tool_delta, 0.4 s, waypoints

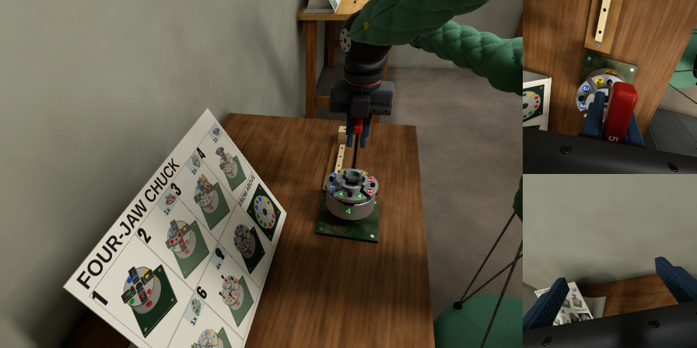R 177 108 998, -94 29 -15, -3 37 93, 110. L 162 417 628, 0 100 0, 97 0 -25, 15. Camera 1416, -5 61 79, 100 8 0

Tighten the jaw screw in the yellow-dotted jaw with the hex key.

R500498503500500500500 L498498506500500499486
